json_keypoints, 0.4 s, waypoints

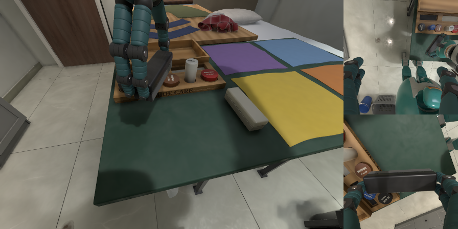R 401 -28 931, 1 0 -100, -89 46 0, 117, tips 0 -68 146, 12 66 147, -12 66 147. L 399 182 1255, 0 0 -100, 0 -100 0, 126, tips 0 75 145, 12 -74 147, -12 -74 147. Base. Head -12 48. Camera 185 -16 1042, 65 -14 -74, -21 -98 0
{"right": {"points": [400.7, -28.3, 1051.0, 462.3, -60.0, 931.3, 340.5, 3.5, 930.7], "thumb": [0.0, -68.4, 145.7], "index": [11.5, 65.9, 146.5], "middle": [-11.5, 66.0, 146.8]}, "left": {"points": [399.1, 181.9, 1374.9, 399.1, 108.7, 1254.9, 399.2, 254.8, 1254.8], "thumb": [0.0, 75.1, 145.4], "index": [11.5, -74.1, 146.5], "middle": [-11.5, -74.1, 146.5]}, "base": [0.0, 0.0, 0.000], "head": [-0.209, 0.839]}

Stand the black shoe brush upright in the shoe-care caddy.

{"right": {"points": [472.2, -17.7, 1050.0, 509.9, -66.2, 930.0, 435.9, 31.7, 929.9], "thumb": [0.0, -54.6, 148.9], "index": [11.5, 55.4, 148.8], "middle": [-11.5, 54.9, 148.9]}, "left": {"points": [399.3, 182.1, 1374.7, 399.2, 108.9, 1254.8, 399.2, 255.0, 1254.6]}}
